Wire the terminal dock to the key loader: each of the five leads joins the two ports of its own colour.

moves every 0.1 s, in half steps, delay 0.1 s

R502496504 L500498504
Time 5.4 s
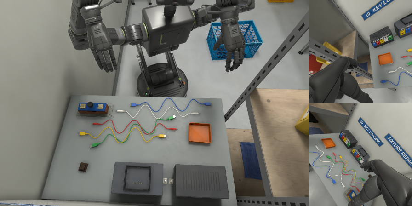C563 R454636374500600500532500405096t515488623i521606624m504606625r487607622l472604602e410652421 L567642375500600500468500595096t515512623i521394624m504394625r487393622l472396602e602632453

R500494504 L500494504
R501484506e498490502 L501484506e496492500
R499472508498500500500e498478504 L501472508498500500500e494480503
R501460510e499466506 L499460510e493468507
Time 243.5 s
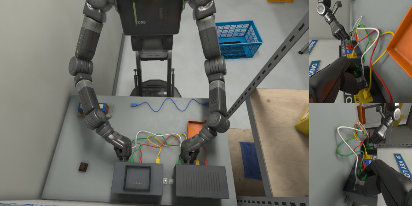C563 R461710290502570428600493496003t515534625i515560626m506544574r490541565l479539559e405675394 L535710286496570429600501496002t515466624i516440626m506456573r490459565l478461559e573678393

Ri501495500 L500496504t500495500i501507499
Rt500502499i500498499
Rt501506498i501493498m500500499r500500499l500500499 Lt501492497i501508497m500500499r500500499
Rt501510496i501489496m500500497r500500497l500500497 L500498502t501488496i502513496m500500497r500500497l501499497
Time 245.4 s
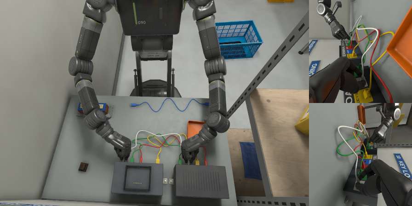C563 R461710290502570428600493495000t515538624i516557625m507545563r490542557l478541552e405675394 L535710286496570429600501496000t514464624i516443626m506455564r490458557l478459551e573678393

Ri507467481r500501499l500500499 Lt500502500i500498500
R500496504t504527488i505473486m500501499 Lt500502500
Rt503519493i504480492m500501498r500501498l500501498 Lt500503500i499497499
Rt503515495i503484494r500501499l500501499 Lt500501500
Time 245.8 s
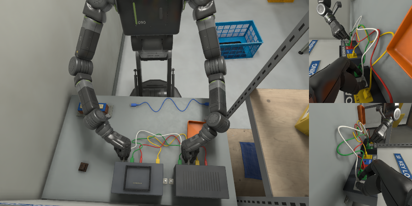C563 R461710290502570428600493495000t515539624i516557625m507545563r490543556l478542551e405675394 L535710286496570429600501496003t514467624i516441626m507456565r490459558l478459551e573678393

hold
Li500498500m500500502r500500502l500501501
Rt502518493i502482492m500500501 Lt501499500i500499500l501502505
Rt503522491i502478490l501499501 Lm500501507r500501506l500501504
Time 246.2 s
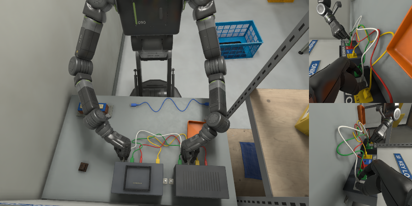C563 R461710290502570428600493495000t515538624i518557626m507546562r490543555l478543550e405675394 L535710286496570429600501496005t514468624i516439625m507456566r490459558l478459552e573678393

R500498502t503525489i503475488 Ll500501503
R500498500t503518493i502482492 Li500501500m500500505r500500503l500500502
R500498496t503520492i502481491 L500496504r500500502
R499496494t503516494i502484494 Lm500500502r500500502l501500502
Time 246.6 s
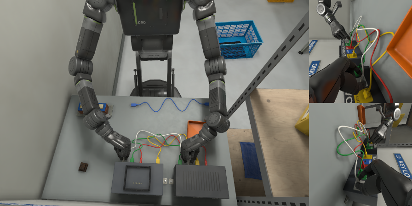C563 R461710290502570428600493496000t515538624i516557625m507546563r490543556l478542551e405675394 L535710286496570429600501496004t515467624i516439625m507457572r490460563l478461556e573678393

R497496490t503518493i503482493 L500496502
R497496488t502522491i504479491 Lr500500502l500500502
R497496486t502525489i505475488 Ll500500502
R495496486498502500500t502528487i505472486
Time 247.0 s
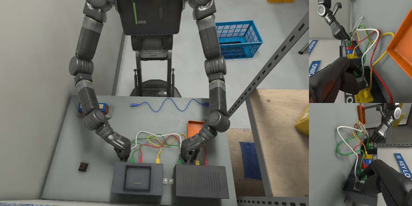C563 R461710289502570429600493496000t517538624i516557625m507546563r490543556l478542551e406675393 L535709287496570428600501496004t515467624i516439625m507457574r490460566l479461558e573678393

Rt502531485i506470484
Rt503534482i507467481 L500498500
hold
Rt502533482
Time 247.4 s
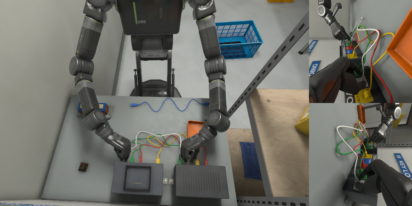C563 R461710289502570429600493496000t517539624i516556625m507546563r490543556l478542551e406675393 L535709287496570428600501496004t515467624i516439625m507457574r490460566l479461560e573678393

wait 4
L500500498
hold
hold
hold
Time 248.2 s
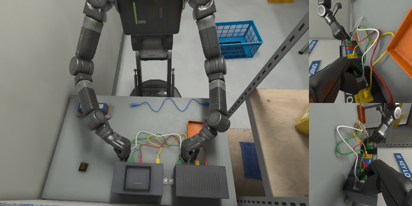C563 R461710289502570429600493496000t517539624i516556625m507546563r490543556l478542551e406675393 L535709287496570428600501496004t515467624i516439625m507457574r490460566l479461560e573678392

R495496490
R495496492
hold
R495494492
R495494490t501533483
R495494488
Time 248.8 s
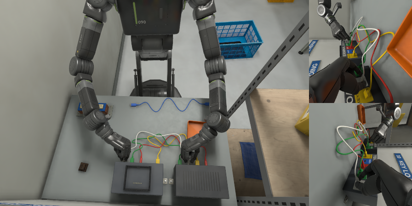C563 R461710289502570429600493496000t517539624i516557625m507546563r490543556l478542551e406675393 L535709286496570428600501496004t515467624i516439625m507457574r490460566l479461560e573678392

hold
R495496486
hold
hold
